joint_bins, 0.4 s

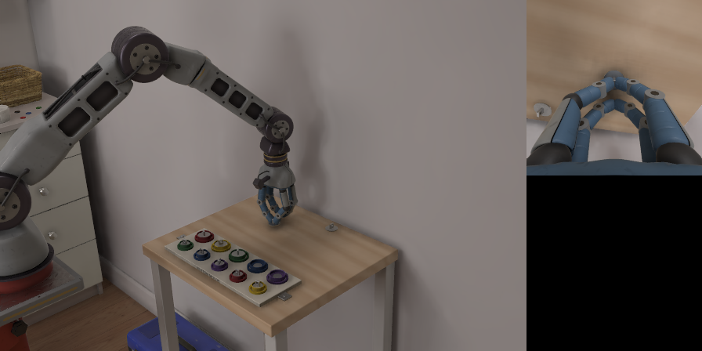R joints 19 48 84 1 48 -123, 915 -209 825, 1 1 -100, -24 97 0, 0, tips 19 -6 146, 18 7 147, -18 4 145, -18 -5 145. Torso joints 357. Base. Camera -123 -1353 1634, 60 69 -41, 74 -67 -5

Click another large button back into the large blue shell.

143 107 149 128 127 113 0 128 128 128 128 128 128 128 128 128 128 128 128 128 128 128 128
